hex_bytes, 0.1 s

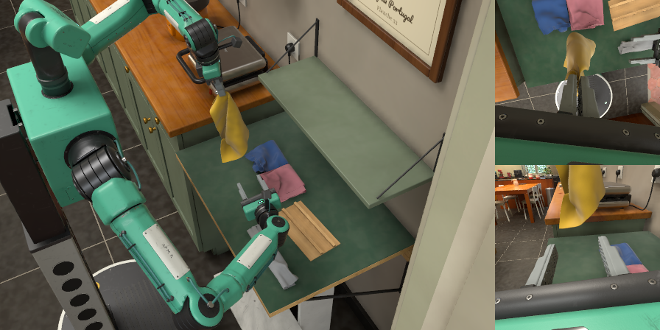R -59 1303 1162, -35 3 94, 93 -15 35, 56. L -134 1069 1331, 20 98 2, 9 0 -100, 4. Base. Camera 1504, -4 72 69, 100 5 0

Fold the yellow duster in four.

80280080F7D48117DE7E78048037DF8287FD748FFF800800800
